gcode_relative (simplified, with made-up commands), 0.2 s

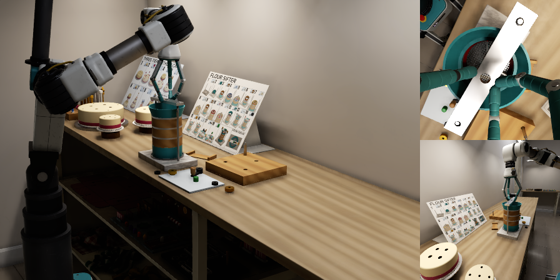R 465 162 240, -4 -1 -100, 96 28 -4, 21, tips 0 -26 199, 5 11 196, -6 11 195. Base. Camera 4 -1943 674, 27 93 -26, 96 -28 0

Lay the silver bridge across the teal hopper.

G91 G1 X0.3 Y-0.7 Z-5.3 A0.0 B0.0 C0.0 S6.3
M100 (index) 1.4 -0.1 -0.2
